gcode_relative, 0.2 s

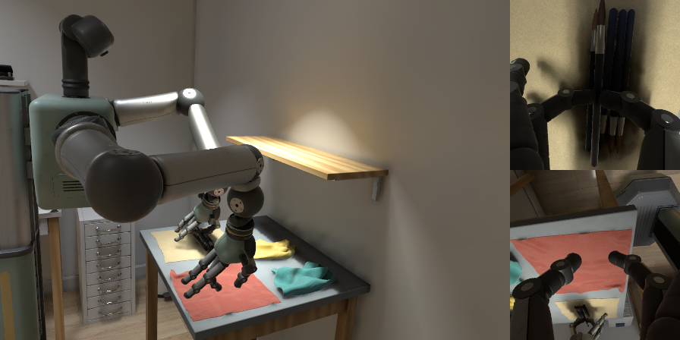R 366 -372 109, -1 25 -97, -100 0 1, 30, tips 0 -25 145, 23 103 129, 0 23 147, -23 98 133. L 437 100 33, -8 43 -90, 100 3 -8, 3, tips 0 14 129, 23 -78 145, 0 -7 130, -23 -89 140. Base. Camera 72 -1086 560, 42 88 -22, 91 -42 7

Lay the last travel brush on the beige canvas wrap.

T1 G91 G1 X0.0 Y0.0 Z0.0 A0.0 B0.0 C0.0 S30.6
T2 G91 G1 X0.9 Y0.1 Z-1.7 A0.0 B0.0 C0.0 S0.0
